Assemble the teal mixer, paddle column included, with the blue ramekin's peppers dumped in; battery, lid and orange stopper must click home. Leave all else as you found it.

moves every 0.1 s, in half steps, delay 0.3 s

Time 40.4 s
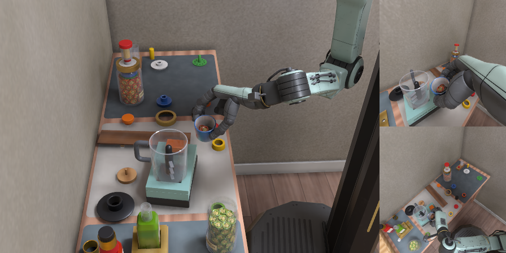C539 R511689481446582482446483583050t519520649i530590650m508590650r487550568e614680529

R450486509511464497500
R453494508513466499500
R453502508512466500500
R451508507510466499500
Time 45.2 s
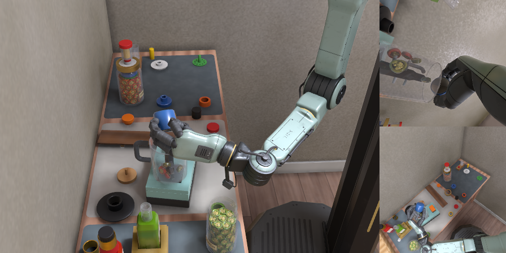C539 R486685473445495584423465447050t519520649i530590650m508590650r487552567e596681507

hold
hold
hold
hold
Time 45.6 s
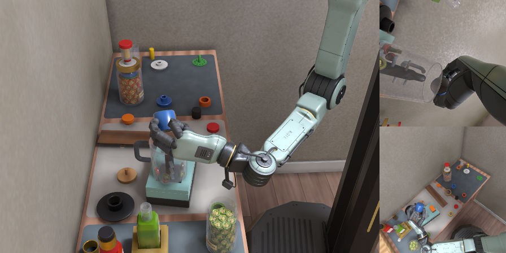C539 R486685473445494584423465447050t520520648i530590650m508590650r487552567e596681507

hold
hold
hold
hold
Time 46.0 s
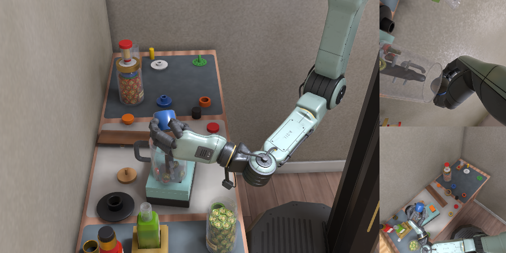C539 R486685473445494584423465447050t520520648i530590650m508590650r487552567e596681507

hold
hold
hold
hold
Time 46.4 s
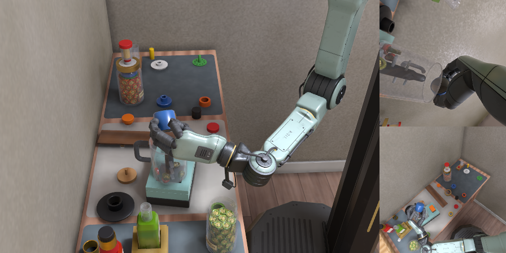C539 R486685473445494584423465447050t520520648i530590650m508590650r487552567e596681507

hold
hold
hold
hold
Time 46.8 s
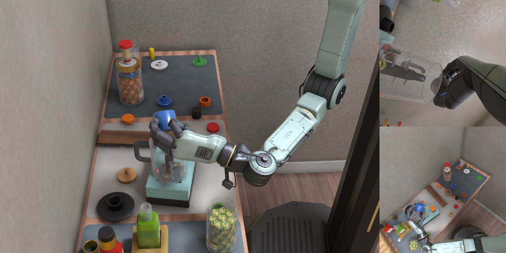C539 R486685473445494584423465447050t520520648i530590650m508590650r487552567e596681507

hold
R505492503494500501500
R513486506489502503500
R521478511481502504500
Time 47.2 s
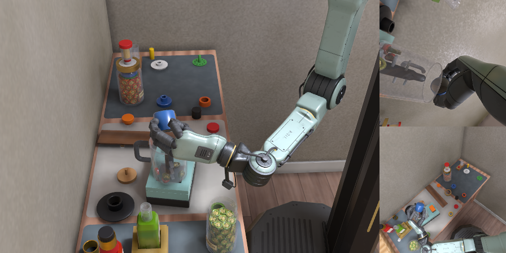C539 R486685473445494584423465447050t520520648i530590650m508590650r487552567e596681507

R528474515474502507500
R533478518470504507500
R536486518467504508500t500519497
R534492514466506509500
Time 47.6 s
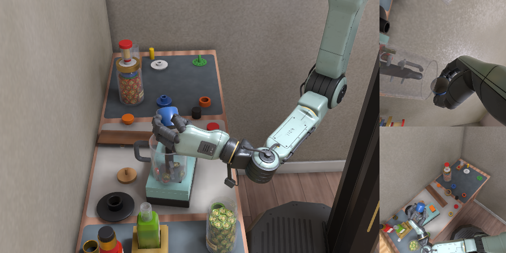C539 R488682474446500584423460451050t520520648i530590650m508590650r487552567e597682509

R532498513466508509500
R532502513466508509500
R531504510466508509500
R530506509466510509500
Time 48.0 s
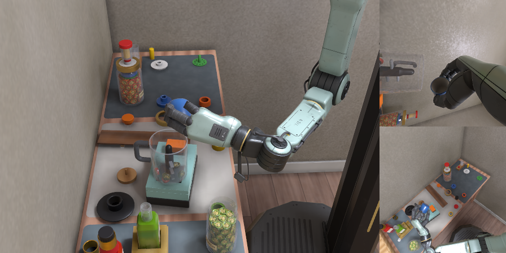C539 R496680478448519583425444465050t519520648i530590650m508590650r487552567e600682513

R528510508468510510500
R527514510468510510500
R525518509466512509500
R522522507467512508500
